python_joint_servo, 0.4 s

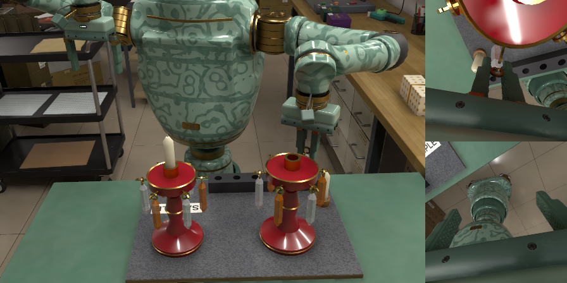R joints 136 40 -97 115 -95 116 -144, 383 -151 322, 0 0 -100, 0 -100 0, 110. L joints 100 72 -83 110 135 -121 -114, 439 378 177, 0 0 -100, -23 -97 0, 17. Torso joints 301. Base. Camera 1252 421 670, -83 -26 -50, -29 96 -3
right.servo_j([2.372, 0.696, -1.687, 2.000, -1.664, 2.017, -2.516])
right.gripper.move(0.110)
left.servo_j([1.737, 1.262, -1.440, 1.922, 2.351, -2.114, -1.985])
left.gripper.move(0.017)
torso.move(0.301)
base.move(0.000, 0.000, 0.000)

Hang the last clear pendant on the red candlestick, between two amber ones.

left.servo_j([1.728, 1.222, -1.438, 1.877, 2.337, -2.108, -1.994])
left.gripper.move(0.009)
